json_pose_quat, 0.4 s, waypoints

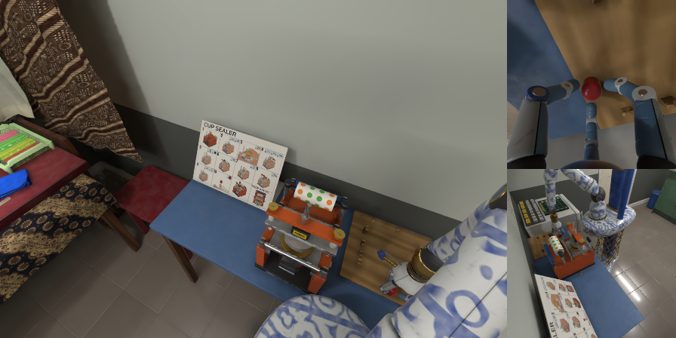R 371 -196 800, 0 0 -100, 51 -86 0, 43, tips 0 -29 147, 26 15 146, -25 15 147. Base. Camera 17 176 1604, 66 21 -72, 31 -95 0
{"arm": {"position": [0.371, -0.196, 0.800], "rotation": [0.002, 0.964, 0.266, 0.001], "gripper": 0.043, "thumb": [0.000, -0.029, 0.147], "index": [0.026, 0.015, 0.146], "middle": [-0.025, 0.015, 0.147]}, "base": [0.000, 0.000, 0.000]}

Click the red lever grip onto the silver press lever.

{"arm": {"position": [0.372, -0.197, 0.784], "rotation": [0.003, 0.964, 0.266, 0.003], "gripper": 0.027, "thumb": [0.000, -0.020, 0.147], "index": [0.020, 0.012, 0.146], "middle": [-0.017, 0.010, 0.147]}}
